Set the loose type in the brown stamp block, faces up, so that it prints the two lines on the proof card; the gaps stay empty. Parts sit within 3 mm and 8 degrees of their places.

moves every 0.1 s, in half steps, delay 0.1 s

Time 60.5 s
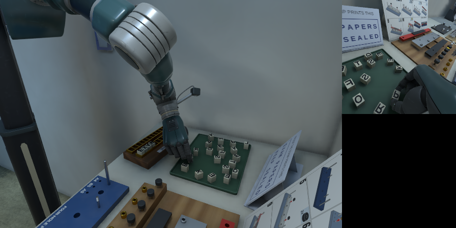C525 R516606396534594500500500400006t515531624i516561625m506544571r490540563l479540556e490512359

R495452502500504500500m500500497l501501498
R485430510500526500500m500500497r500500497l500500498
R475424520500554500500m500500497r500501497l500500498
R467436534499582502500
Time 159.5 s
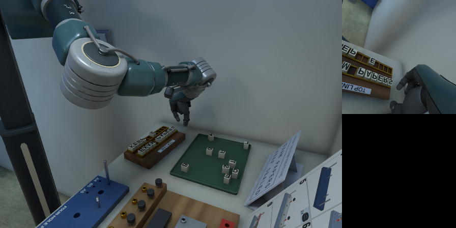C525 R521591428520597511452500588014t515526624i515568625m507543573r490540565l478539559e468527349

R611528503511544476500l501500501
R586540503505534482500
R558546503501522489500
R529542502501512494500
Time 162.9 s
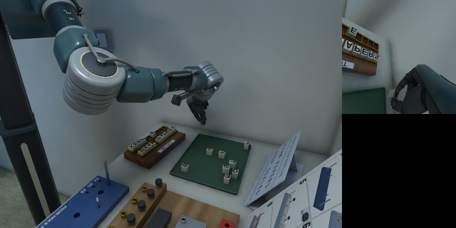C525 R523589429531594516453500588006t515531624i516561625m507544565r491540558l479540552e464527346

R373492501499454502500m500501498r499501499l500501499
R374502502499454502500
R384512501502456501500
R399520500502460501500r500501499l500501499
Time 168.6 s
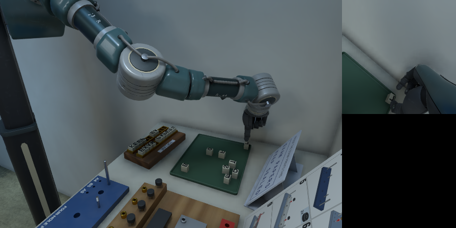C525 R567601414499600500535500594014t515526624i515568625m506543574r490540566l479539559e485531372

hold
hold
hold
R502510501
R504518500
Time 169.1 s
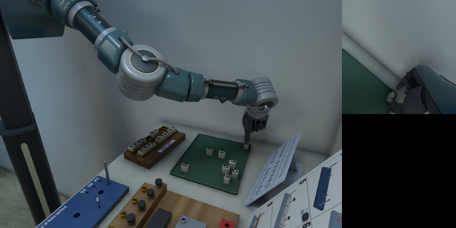C525 R567601414500600500535500594014t515526624i515568625m506543574r490540566l479539559e485532373

R503524502
R501520503
R497518501
R498510499t500502500i499498500
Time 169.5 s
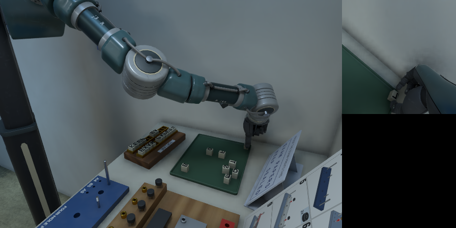C525 R568606414500600500535500594014t515526624i515568625m506543574r490540566l479539559e487533378

Rt501504500i500496500
Rt500504500i500496500
Rt500504500i500497500
Ri500501500
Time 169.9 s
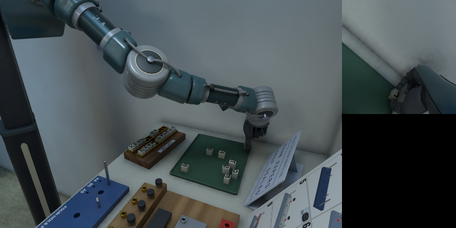C525 R568608414500600500535500594009t515530624i515566626m506543574r490540566l479539559e487533378

Rt500503501i500501500
Rt500503500
Rt500504500
Rt500505500
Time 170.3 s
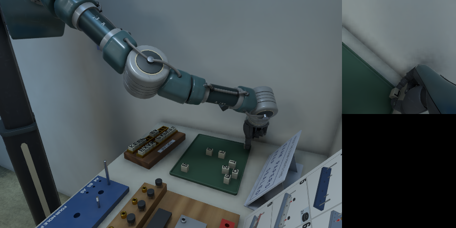C525 R568608414500600500535500594007t515533625i515566626m506543574r490540566l479539559e487533378

Rt500503499i500496499
Rt501506498i501491498m500500498r500500499l500500499
Rt501510496i502486496m500500497r500500497l500500497
R495494502t501512496i502486496m500500497
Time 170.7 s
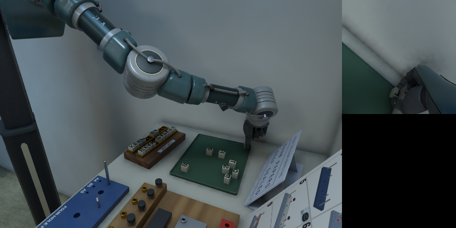C525 R568608414500600500535500594005t515534624i515565625m506543573r490540565l479540558e487533378

R496476500m500500497r500500497
R491454500500502500500m500500497r500500497l501500498
R476438502498516499500m500500497l501501498
R453436506497530501500m500500497r500500497l501501498
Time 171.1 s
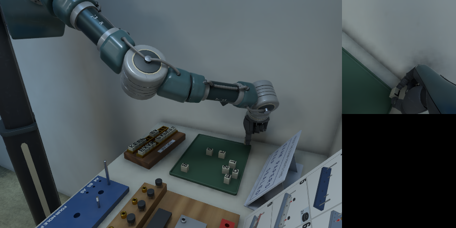C525 R567600414500600499538500592004t515534624i516564625m506544569r491540561l479540555e484532371

R436440512499540502500m500500497r500500497l500500498
R419454521501550503500e427504426
R405466529502560501500m500500497r499501497l500500498e406540456
R393474531500570500500e387568484
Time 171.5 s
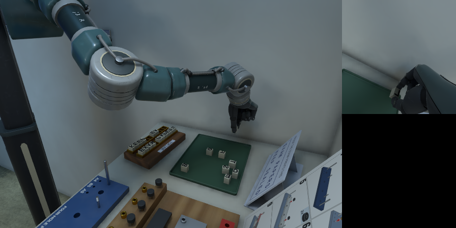C525 R549590418500600500570500571004t515534624i515564625m506544566r490540558l479540553e469533356

R382478530499576502500e379576510
R374484532499580502500m500501498r500501499l500501499e376582536
R368488533499584502500e372584563
R363494535498588499500
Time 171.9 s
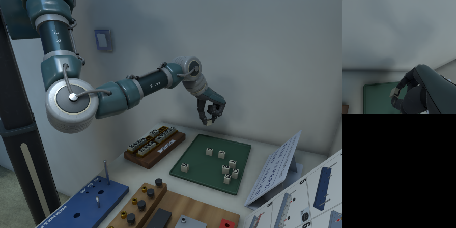C525 R525586424500600500597500523005t515534624i515564625m506545563r490541557l478541552e444549361

R359498537497590501500m500501499r500502499l500501499
R359504537499592502500e384552607
R366512537499592502500e423528578
R383522532499580502500e458514550
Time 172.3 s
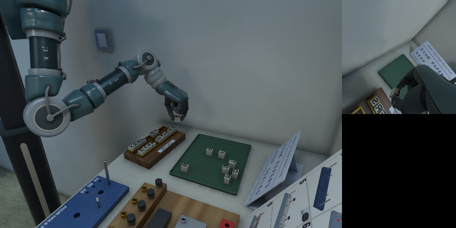C525 R498587430501600500592499461005t515534624i515564625m506545563r490543556l478542551e420560380

R417532524499556502500e470508536
R449536517498532503500e474504529
R475532511498514503500e484502516
R492522507
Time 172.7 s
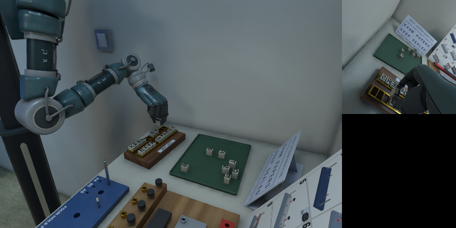C525 R489592432501600500582499443005t515534624i515564625m506545563r490543556l478542551e415560385

R498512503
hold
hold
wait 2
R499500502
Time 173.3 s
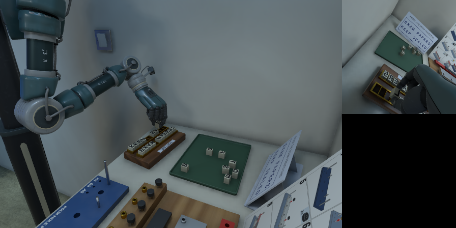C525 R489594432500600500582500443005t515534624i515564625m506545562r490543556l478542551e415561385

hold
R499502502
hold
R499500502
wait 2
R498508503
R499518506500502500500e510500494
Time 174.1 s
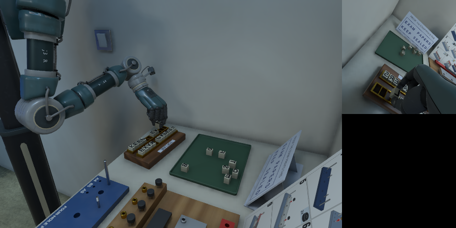C525 R489594433500600500582500443005t515534624i515564625m506545562r490543556l478542551e415561385

R499520506e518498489
R501516503500502500500e521498484
R498512499e517498482
R498510496e515496481
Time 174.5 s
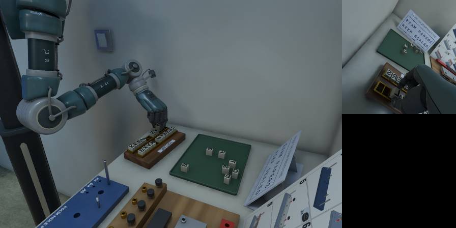C525 R489598433500600500582500442005t515534624i515564625m506545562r490543556l478542551e418560383

R499508497e511496485
R500508500
R499506502
hold
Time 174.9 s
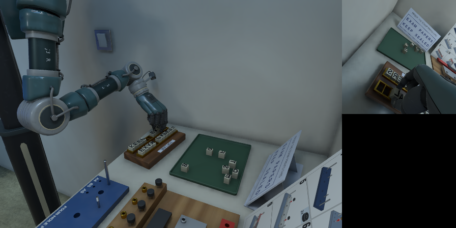C525 R489600433500600500582500442006t515534624i515564625m506545562r490543556l478542551e420560381

hold
R497500501
R497502501t501510497i501491498
Rt500503499i500497499
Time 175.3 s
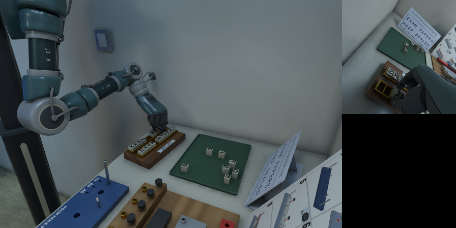C525 R489600433500600500582500442006t515534624i515564625m506545562r490543556l478542551e420560381

Rt500499500i500501500
R499500502t500498500i500501500
Rt500498500i500502500
Rt500498500i500502500
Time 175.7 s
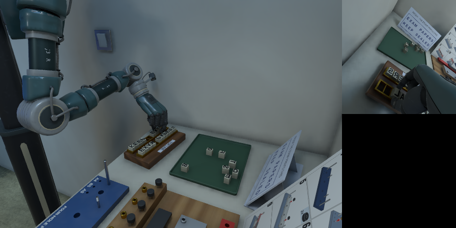C525 R489600433500600500582500442009t515532624i515566625m506545562r490543556l478542551e420560381

Rt500497500i500503500
Rt500495500i500502500m500499502r500499502l500499501
Ri500499500m500498506r500498504l500498504
Ri500499500m500498507r500497505l501497504
